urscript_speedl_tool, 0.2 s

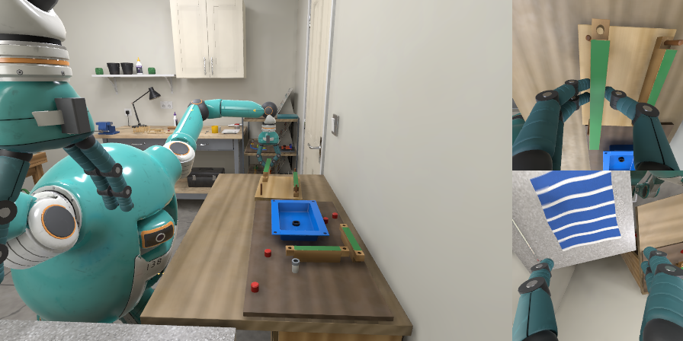R -199 144 260, 0 100 0, 25 0 97, 126, tips 0 -75 146, 12 74 147, -12 74 147. L 53 343 1190, -1 100 0, 99 0 -12, 14, tips 0 15 145, 12 -16 146, -12 -16 146. Base. Camera 454, 0 30 95, 100 0 0

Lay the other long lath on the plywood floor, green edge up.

speedl(in_tool([0.000, 0.000, 0.000, 0.00, 0.00, 0.00]), a=5) # right
rq_move(0) # right
set_thumb([0.000, 0.000, 0.000]) # right
set_index([0.000, 0.000, 0.000]) # right
set_middle([0.000, 0.000, 0.000]) # right
speedl(in_tool([-0.008, -0.024, 0.005, 0.02, -0.02, -0.04]), a=5) # left
rq_move(254) # left
set_thumb([0.000, 0.000, 0.000]) # left
set_index([0.000, 0.000, 0.000]) # left
set_middle([0.000, 0.000, 0.000]) # left
set_base([0.000, 0.000, 0.00])
